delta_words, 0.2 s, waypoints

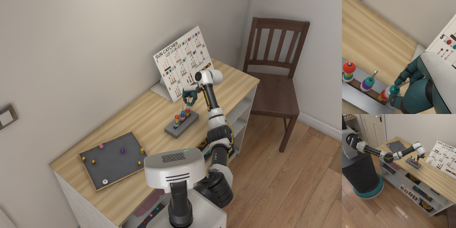R 95 1131 1179, -8 99 -11, -81 0 58, 8, tips 15 30 124, 15 62 126, 7 44 62, -10 43 56, -22 42 50. Base. Camera 2063, 0 72 70, 100 0 0

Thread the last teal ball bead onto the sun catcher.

R down 1 open 6t500495500i499505500m500500500r500500500l501499501 B500500500
